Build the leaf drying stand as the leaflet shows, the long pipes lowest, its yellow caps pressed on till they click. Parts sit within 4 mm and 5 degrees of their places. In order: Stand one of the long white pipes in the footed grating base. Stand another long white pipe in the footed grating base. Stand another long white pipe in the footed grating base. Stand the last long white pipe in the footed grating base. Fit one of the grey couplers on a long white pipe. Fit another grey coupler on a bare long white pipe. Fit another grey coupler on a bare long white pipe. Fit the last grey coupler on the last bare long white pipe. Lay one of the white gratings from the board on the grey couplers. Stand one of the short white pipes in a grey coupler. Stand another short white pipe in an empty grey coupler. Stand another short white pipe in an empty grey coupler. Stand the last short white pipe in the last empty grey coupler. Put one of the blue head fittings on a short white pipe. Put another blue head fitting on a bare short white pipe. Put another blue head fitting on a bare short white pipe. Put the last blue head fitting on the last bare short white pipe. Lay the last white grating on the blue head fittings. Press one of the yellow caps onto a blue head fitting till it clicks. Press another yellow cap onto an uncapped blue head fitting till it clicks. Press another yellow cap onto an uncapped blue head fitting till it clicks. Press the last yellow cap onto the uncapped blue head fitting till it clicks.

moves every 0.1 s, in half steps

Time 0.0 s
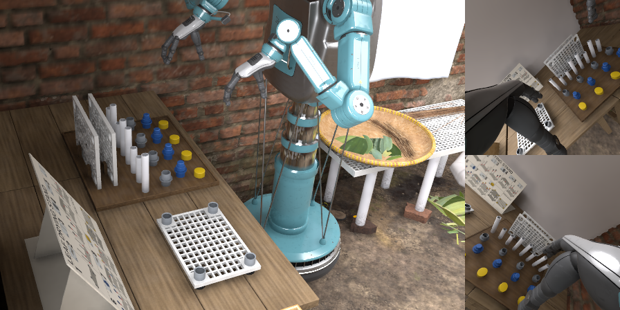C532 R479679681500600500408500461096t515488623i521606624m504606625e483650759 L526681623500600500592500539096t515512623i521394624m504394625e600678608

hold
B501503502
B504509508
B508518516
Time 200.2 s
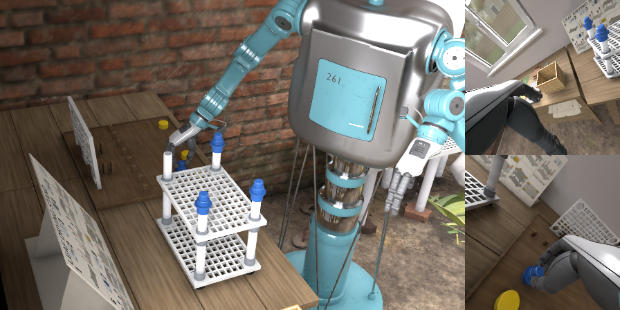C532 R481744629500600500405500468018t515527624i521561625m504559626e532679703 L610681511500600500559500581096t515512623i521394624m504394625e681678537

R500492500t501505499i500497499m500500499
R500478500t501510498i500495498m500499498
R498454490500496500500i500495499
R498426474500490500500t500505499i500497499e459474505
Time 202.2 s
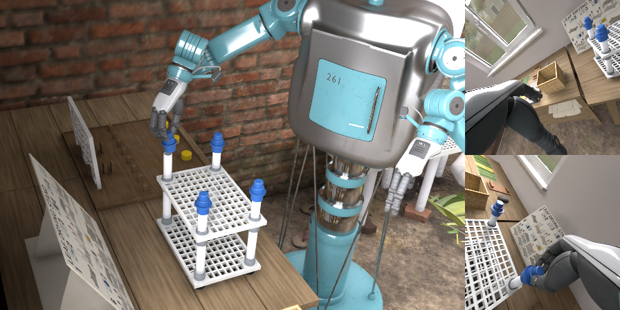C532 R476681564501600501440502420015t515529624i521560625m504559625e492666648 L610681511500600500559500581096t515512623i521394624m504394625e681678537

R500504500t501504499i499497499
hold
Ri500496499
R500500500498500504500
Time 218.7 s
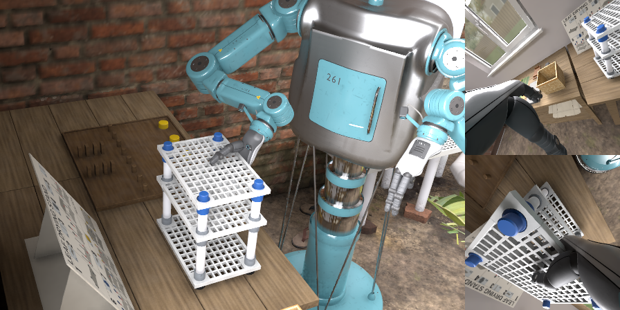C532 R506694551419500442511598485009t515533625i522556626m504559626e497668631 L610681511500600500559500581096t515512623i521394624m504394625e681678536

R504500502t500487500i500516500m500512500
R513500509503500499500t500484500i500519500m500514500
R526500516509500496500t500485500i499517500m500515500
R548496525523502487500t500491500
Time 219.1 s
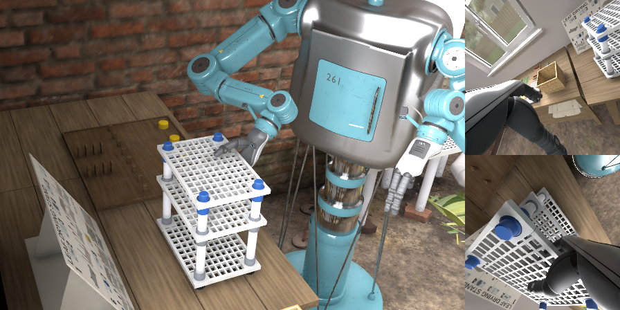C532 R510694554419505442513599489047t515516625i521578626m503577626e497668630 L610681511500600500559500581096t515512623i521394624m504394625e681678536

R565494535536504478500
R571492537540504476500
R568494534539502478500e510466438
R561498535528508481500e495434432
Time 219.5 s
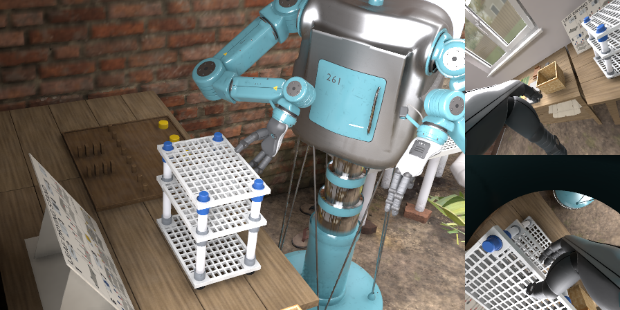C532 R525693561421533449529594515052t515513625i521580626m504580626e502667620 L610681511500600500559500581096t515512623i521394624m504394625e681678536

R548506537509520487500e497442446
R537520542496534482500e501480480
R518538548486546470500e497518523
R499548549484554458500
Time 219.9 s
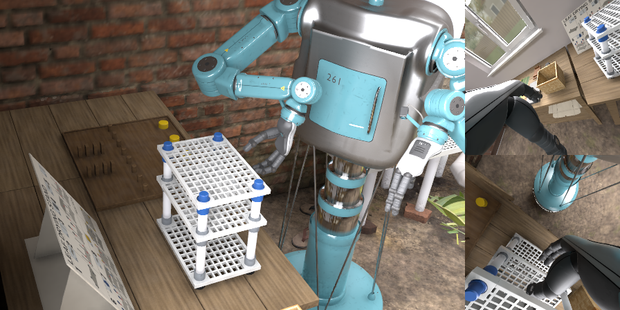C532 R531700571417545469548588500052t515513625i521580626m503580626e501662616 L610681511500600500559500581096t515512623i521394624m504394625e681678536

R485548546481556449500
R480542542478554443500
R477540540473550440500
R474538541466546441500
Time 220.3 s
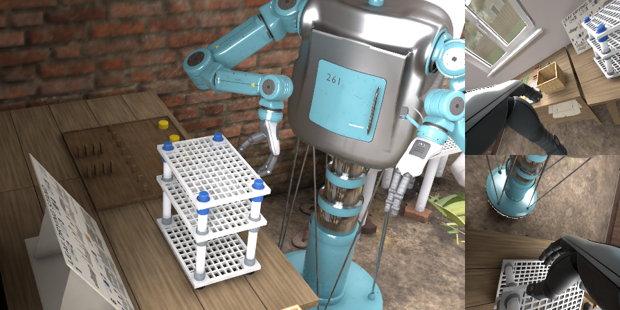C532 R528710581434574488572559463052t515513625i521581626m504580626e494668639 L610681511500600500559500581096t515512623i521394624m504394625e681678536

R471536541461544445500
R470536543456546450500
R471538546452550454500
R473538547452550463500
